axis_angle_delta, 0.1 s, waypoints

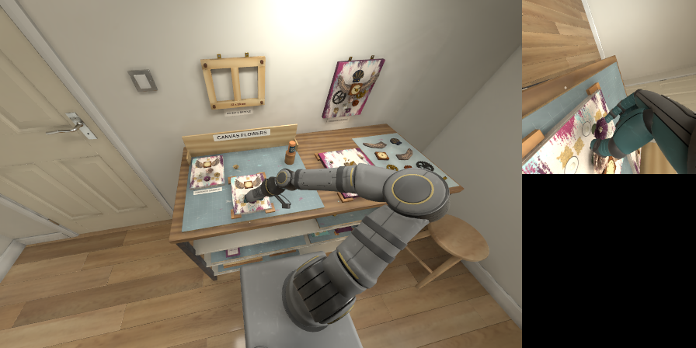R 413 112 883, 41 7 -91, -9 100 3, 19, tips 13 16 104, 13 60 105, 5 36 61. Base. Camera 17 145 1493, 65 -11 -75, -17 -99 0

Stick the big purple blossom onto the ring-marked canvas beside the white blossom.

position: 0.0 0.1 -1.3; rotation: -0.91 0.20 -0.36 0.1; gripper: 1.6; thumb: 0.0 0.2 0.0; index: 0.0 -0.2 0.0; middle: 0.0 0.0 0.0
base: 0.0 0.0 0.0
